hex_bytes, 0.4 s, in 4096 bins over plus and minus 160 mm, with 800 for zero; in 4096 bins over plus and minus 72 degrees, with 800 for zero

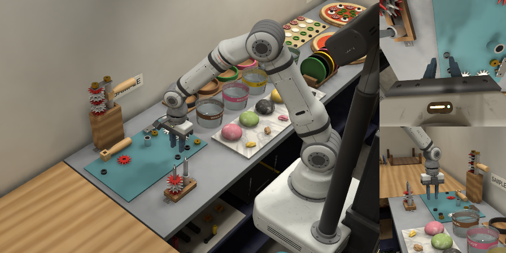R -41 1111 1266, 1 100 -1, -75 1 66, 30. Base. Camera 1190, 0 63 78, 100 0 0

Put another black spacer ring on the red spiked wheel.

77A86F881800800800BB0800800800
